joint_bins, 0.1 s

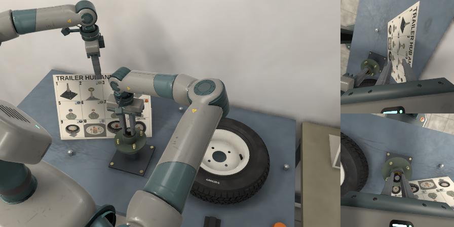R joints 100 1 -106 93 -80 74 73, 534 111 183, 0 0 -100, -27 96 0, 23. L joints 112 46 -106 92 -75 90 -3, 637 318 322, -1 0 -100, 73 68 0, 37. Torso joints 747. Base. Camera -66 -404 1086, 61 33 -72, 49 -87 1

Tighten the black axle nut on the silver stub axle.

131 127 124 128 131 124 170 1 128 128 128 128 128 128 128 73 128 128 128 128
